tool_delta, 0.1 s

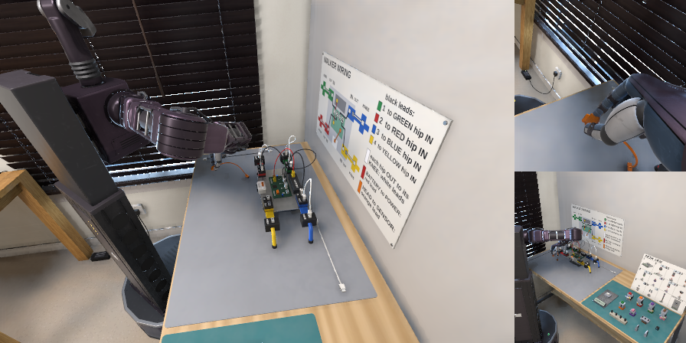R -192 482 697, -28 96 -4, -53 -13 84, 4, tips 15 28 105, 14 52 106, 6 38 53, -8 36 47, -18 35 42. Base. Camera 646, -5 60 80, 100 8 0

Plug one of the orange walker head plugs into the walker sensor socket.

R525474504488492493496t500510497i501489497m500500500r500500500l500499501 B500500500
